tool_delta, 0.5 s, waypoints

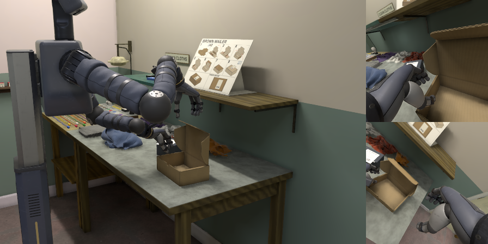R 12 313 1424, -1 100 -1, 77 1 63, 65, tips 15 7 124, 21 87 125, 4 87 125, -12 87 122, -27 89 109. L -68 544 1696, 50 86 8, -25 24 -94, 42, tips 15 -18 124, 21 -75 126, 4 -75 125, -12 -76 121, -27 -78 109. Base. Camera 651, 0 24 97, 100 0 0

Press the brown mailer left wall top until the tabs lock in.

R500500500t500500500i501501500m500500500r500499499 L498483503513499485501t500500500i500500500m500500500r500500500l500501500 B500500500
